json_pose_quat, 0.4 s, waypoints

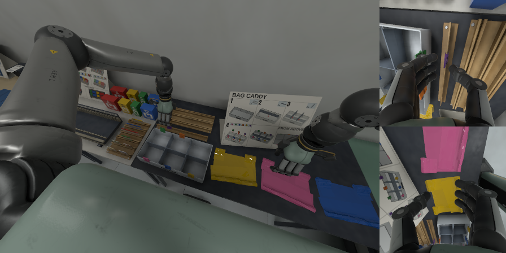R 400 -264 932, 0 0 -100, -100 0 0, 50, tips 0 -35 145, 23 33 146, 0 33 146, -23 33 146. L 516 276 844, -19 0 -98, 98 0 -19, 25, tips 0 22 145, 23 -20 147, 0 -20 146, -23 -19 146. Base. Head 17 54. Camera 125 22 1423, 55 17 -82, 29 -96 0
{"right": {"position": [0.400, -0.264, 0.932], "rotation": [0.002, 0.706, -0.708, 0.000], "gripper": 0.050, "thumb": [0.000, -0.035, 0.145], "index": [0.023, 0.033, 0.146], "middle": [0.000, 0.033, 0.146], "ring": [-0.023, 0.033, 0.146]}, "left": {"position": [0.516, 0.276, 0.844], "rotation": [0.064, -0.704, -0.704, 0.068], "gripper": 0.025, "thumb": [0.000, 0.022, 0.145], "index": [0.023, -0.020, 0.147], "middle": [0.000, -0.020, 0.146], "ring": [-0.023, -0.019, 0.146]}, "base": [0.000, 0.000, 0.000], "head": [0.299, 0.950]}

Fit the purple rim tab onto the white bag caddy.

{"right": {"position": [0.400, -0.265, 0.932], "thumb": [0.000, -0.035, 0.144], "index": [0.023, 0.033, 0.147], "middle": [0.000, 0.033, 0.147], "ring": [-0.023, 0.033, 0.147]}, "left": {"position": [0.516, 0.275, 0.842], "rotation": [0.063, -0.704, -0.704, 0.065], "gripper": 0.024, "thumb": [0.000, 0.021, 0.145], "index": [0.023, -0.020, 0.146], "middle": [0.000, -0.020, 0.147]}, "head": [0.296, 0.953]}
